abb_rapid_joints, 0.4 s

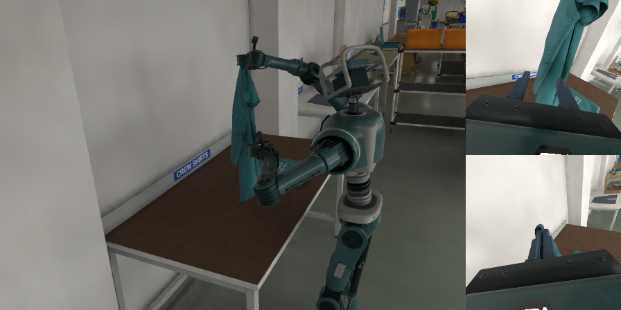R joints 139 -11 -108 45 -123 108 77, 550 -79 1563, 63 -76 -15, -77 -63 -1, 3. L joints 64 56 -78 134 -13 -35 -95, 474 55 1207, 76 -65 1, -65 -76 0, 53. Torso joints 499. Base. Camera -242 1630 1829, 43 -83 -37, -90 -44 -5
T_ROB_R: MoveAbsJ [139.0,-11.2,-108.4,45.4,-123.0,108.3,76.9], vmax, fine, tool0;
T_ROB_R: g_MoveTo 2.5;
T_ROB_L: MoveAbsJ [64.3,56.0,-77.6,133.6,-12.8,-35.2,-95.1], vmax, fine, tool0;
T_ROB_L: g_MoveTo 53.1;
Set_torso [498.9];
Set_base [0.0,0.0,0.0];

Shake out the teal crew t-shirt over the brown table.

T_ROB_R: MoveAbsJ [139.0,-11.2,-108.4,45.5,-123.1,108.3,76.9], vmax, fine, tool0;
T_ROB_R: g_MoveTo 0.0;
T_ROB_L: MoveAbsJ [65.7,42.2,-78.9,129.4,-12.6,-53.0,-98.7], vmax, fine, tool0;
T_ROB_L: g_MoveTo 50.1;
